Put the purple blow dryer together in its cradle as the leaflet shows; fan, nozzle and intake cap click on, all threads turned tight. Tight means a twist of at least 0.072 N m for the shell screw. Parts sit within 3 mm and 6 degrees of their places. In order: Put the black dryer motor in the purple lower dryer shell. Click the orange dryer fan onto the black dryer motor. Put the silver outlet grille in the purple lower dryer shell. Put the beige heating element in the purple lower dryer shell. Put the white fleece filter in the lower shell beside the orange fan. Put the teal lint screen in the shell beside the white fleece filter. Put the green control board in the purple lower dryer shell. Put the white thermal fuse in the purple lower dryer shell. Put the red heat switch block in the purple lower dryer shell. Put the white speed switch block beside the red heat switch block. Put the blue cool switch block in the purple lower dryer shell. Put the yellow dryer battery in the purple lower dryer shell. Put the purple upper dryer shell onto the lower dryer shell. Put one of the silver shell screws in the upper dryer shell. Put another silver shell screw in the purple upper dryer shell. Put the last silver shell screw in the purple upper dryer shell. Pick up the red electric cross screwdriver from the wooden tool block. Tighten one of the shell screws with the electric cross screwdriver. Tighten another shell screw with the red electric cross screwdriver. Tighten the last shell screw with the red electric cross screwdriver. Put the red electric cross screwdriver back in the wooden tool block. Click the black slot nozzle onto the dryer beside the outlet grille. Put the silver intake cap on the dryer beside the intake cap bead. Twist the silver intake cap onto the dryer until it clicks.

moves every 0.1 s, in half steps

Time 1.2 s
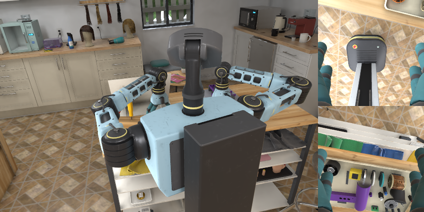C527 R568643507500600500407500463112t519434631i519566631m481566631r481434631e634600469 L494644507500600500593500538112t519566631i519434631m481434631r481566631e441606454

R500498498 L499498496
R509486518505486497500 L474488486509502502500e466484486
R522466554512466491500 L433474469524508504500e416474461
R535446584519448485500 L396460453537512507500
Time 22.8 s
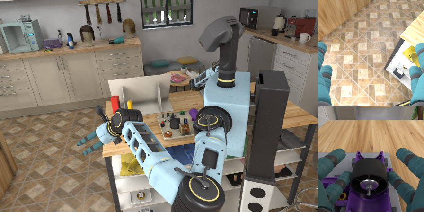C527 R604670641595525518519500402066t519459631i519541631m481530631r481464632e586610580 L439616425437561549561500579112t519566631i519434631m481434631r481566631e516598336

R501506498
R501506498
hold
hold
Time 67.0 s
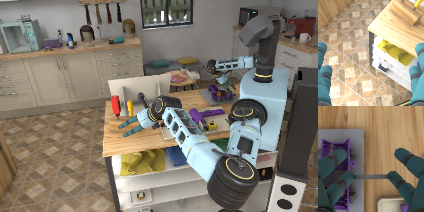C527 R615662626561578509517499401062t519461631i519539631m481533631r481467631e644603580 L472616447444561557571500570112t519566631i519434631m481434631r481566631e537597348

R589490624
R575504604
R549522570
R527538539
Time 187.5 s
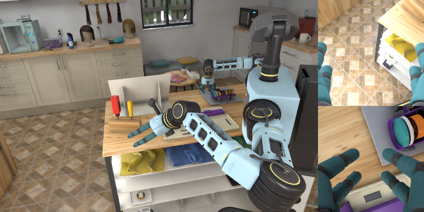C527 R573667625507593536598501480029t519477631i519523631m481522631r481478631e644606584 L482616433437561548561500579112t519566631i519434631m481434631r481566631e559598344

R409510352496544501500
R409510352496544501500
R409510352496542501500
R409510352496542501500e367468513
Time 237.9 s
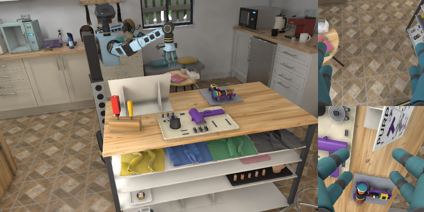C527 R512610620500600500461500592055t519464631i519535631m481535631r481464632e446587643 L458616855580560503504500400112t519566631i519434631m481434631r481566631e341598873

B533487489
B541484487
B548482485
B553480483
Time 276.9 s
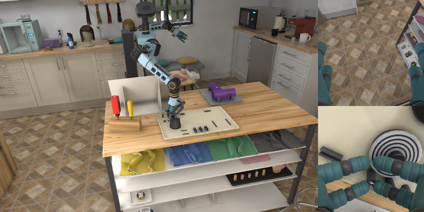C527 R515689589500600500424500435001t519492609i519509609m481510610r481490609e462592624 L555616833579561490487500401112t519566631i519434631m481434631r481566631e445598871

Rt500502500i500497500
Rt500500498i500498498m500497497r500503498
Rt500500498i500499498
Ri500499498
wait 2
R500496500
R500494500
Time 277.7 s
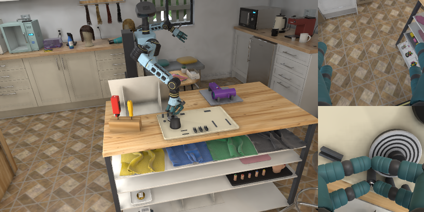C527 R515689589500600500424500435000t519493608i519507608m481510610r481491609e462592624 L555616833579561490487500401112t519566631i519434631m481434631r481566631e445598871

R500490500
R499486502m500498499
R499480502
R499476502
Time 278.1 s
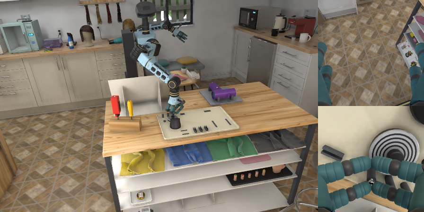C527 R515688589500600500424500435000t519493608i519507608m481508608r481492608e461592624 L555616833579561490487500401112t519566631i519434631m481434631r481566631e445598871

R499474502
R498472499
R498466499e487496505
R500464500
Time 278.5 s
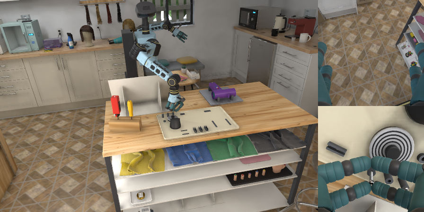C527 R515683589500600500424500435000t519493608i519507608m481508608r481492608e460590625 L555616833579561490487500401112t519566631i519434631m481434631r481566631e445598871

R499470502
Ri500499499
hold
hold
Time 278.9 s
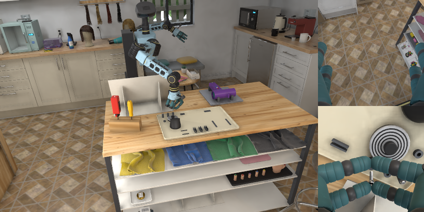C527 R515680589500600500424500435000t519493608i519507608m481508608r481492608e458590626 L555616833579561490487500401112t519566631i519434631m481434631r481566631e445599871

hold
R541490530502522501500
R585480562500544500500
R620472587500562500500e558500481
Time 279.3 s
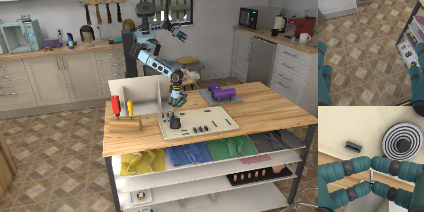C527 R523678594500600500416500446000t519493608i519507608m481508608r481492608e461589625 L555616833579561490487500401112t519566631i519434631m481434631r481566631e445599871

R630470598500568500500e562508481
R634468600500572500500e576516480
R633468602500572500500e584522481
R632468599500572500500e596530484
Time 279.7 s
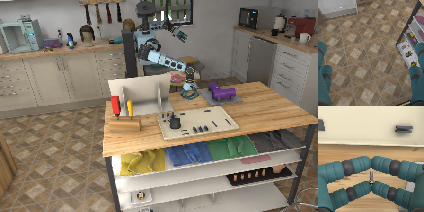C527 R544673610499600500401499483000t519493608i519507608m481508608r481492608e472591622 L555616833579561490487500401112t519566631i519434631m481434631r481566631e445598871

R633468602501572498500e602536489
R634468600501574498500e608542496
R634468600501574498500
R632468599499574497500
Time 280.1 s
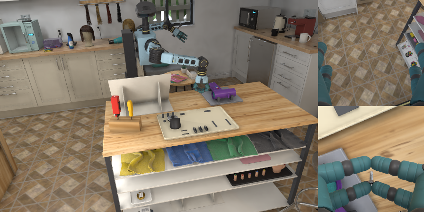C527 R566668625499600500403499523000t519493608i519507608m481508608r481492608e489597620 L555616833579561490487500401112t519566631i519434631m481434631r481566631e444598871

R633466602499572497500
R633466602499572497500
R629468600499572497500
R620480592499566497500
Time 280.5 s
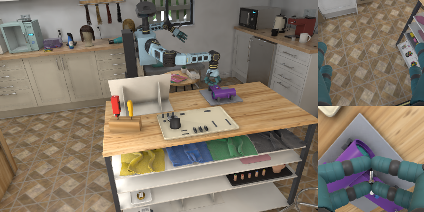C527 R588663641500600500419500559000t519493608i519507608m481508608r481492608e510605626 L555616833579561490487500401112t519566631i519434631m481434631r481566631e444598871

R603492580499558497500
R570514555501540498500
R539534532e541512530
R515548511499510497500
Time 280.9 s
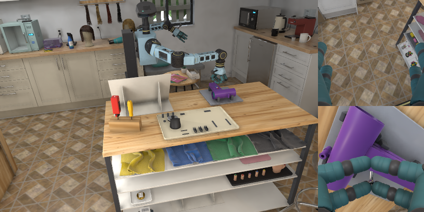C527 R600665650500600500434499575000t519493608i519507608m481508608r481492608e524610634 L556617833579561490487500401112t519566631i519434631m481434631r481566631e444598871

R502550501
R498536499
R498520499500500500500
hold
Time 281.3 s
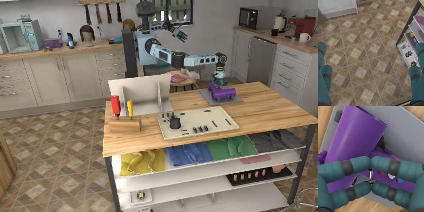C527 R600671650500600500435500576000t519493608i519507608m481508608r481492608e525611635 L555616833579561490487500401112t519566631i519434631m481434631r481566631e444598871

hold
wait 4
R496498500
hold
hold
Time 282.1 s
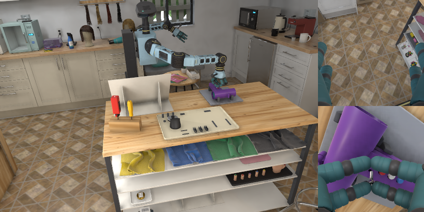C527 R600671650500600500435500576000t519493608i519507608m481508608r481492608e525611635 L555616833579561490487500401112t519566631i519434631m481434631r481566631e444598871

R498498499
hold
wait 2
R498500499498500499500
R499500497496500498500
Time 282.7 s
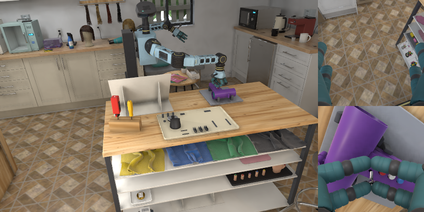C527 R600671650500600500435500576000t519493608i519507608m481508608r481492608e525611635 L555616833579561490487500401112t519566631i519434631m481434631r481566631e444598871

R499502497
R500504500
hold
R499504502
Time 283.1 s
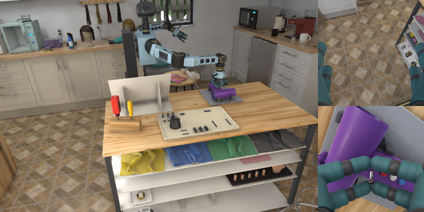C527 R600672650500600499435501576000t519493608i519507608m481508608r481492608e525611635 L555616833579561490487500401112t519566631i519434631m481434631r481566631e444598871

hold
hold
hold
R498496499
R498492499
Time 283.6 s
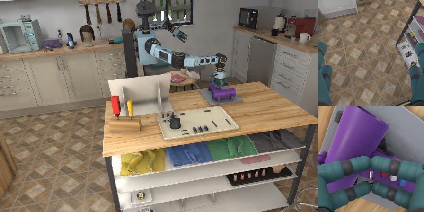C527 R600672650500600498435501576000t519493608i519507608m481508608r481492608e525611635 L555616833579561490487500401112t519566631i519434631m481434631r481566631e444598871

R498490499
R498488499
hold
hold
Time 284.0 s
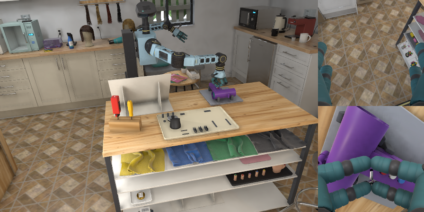C527 R600671649500600498435501576000t519493608i519507608m481508608r481492608e525611635 L555616833579561490487500401112t519566631i519434631m481434631r481566631e444598871

hold
hold
R497502501499500497500
R496504500
R496506500
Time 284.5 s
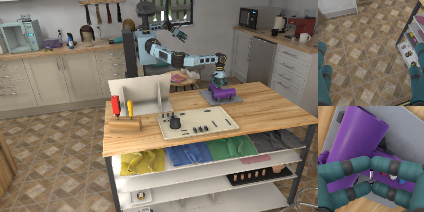C527 R600671649501600498435502576000t519493608i519507608m481508608r481492608e525611635 L555616833579561490487500401112t519566631i519434631m481434631r481566631e444598871

R497504501
R499504502
R501504503
hold
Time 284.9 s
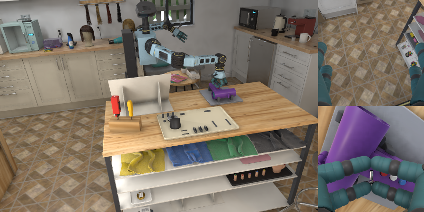C527 R600672650501600498435502576000t519493608i519507608m481508608r481492608e525611635 L555616833579561490487500401112t519566631i519434631m481434631r481566631e444598871

hold
hold
R498496499
R498492499
R496490498
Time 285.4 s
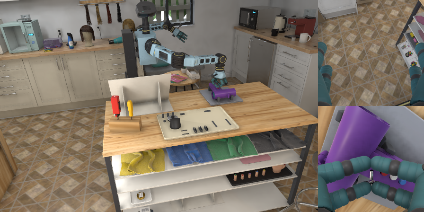C527 R600672650502600498435502576000t519493608i519507608m481508608r481492608e525611635 L555616833579561490487500401112t519566631i519434631m481434631r481566631e444598871

R496490500
R497492501
hold
hold
hold
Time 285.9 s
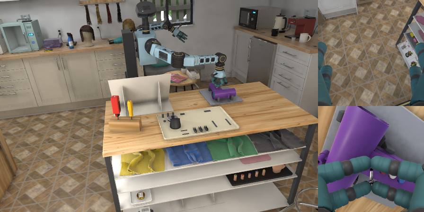C527 R600671650501600498435502576000t519493608i519507608m481508608r481492608e525611635 L555616833579561490487500401112t519566631i519434631m481434631r481566631e444598871

R496500498500502500500
R496502498
R496504498
R498506499
R499506502
